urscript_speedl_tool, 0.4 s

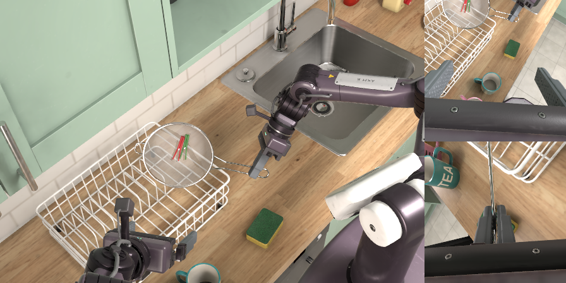R 50 1140 857, -49 76 -42, -5 46 89, 5. L -137 869 521, 25 65 72, 96 -9 -26, 110. Camera 1301, -4 76 65, 100 5 0

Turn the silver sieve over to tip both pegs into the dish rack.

speedl(in_tool([0.047, 0.036, 0.020, -0.46, -0.37, -0.67]), a=5) # right
rq_move(255) # right
speedl(in_tool([-0.002, -0.001, -0.003, 0.00, 0.00, 0.00]), a=5) # left
rq_move(0) # left
